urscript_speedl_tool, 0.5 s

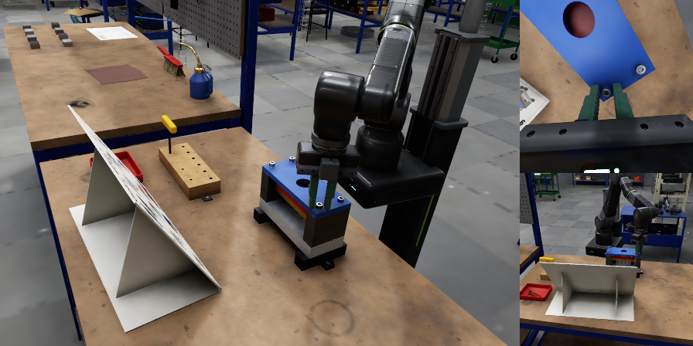R 149 462 679, 0 100 0, 100 0 -2, 19. Base. Camera 624, 3 51 86, 100 -6 0

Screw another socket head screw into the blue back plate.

speedl(in_tool([-0.001, 0.001, -0.001, 0.00, -0.01, -2.25]), a=5)
rq_move(210)
set_base([0.000, 0.000, 0.000])
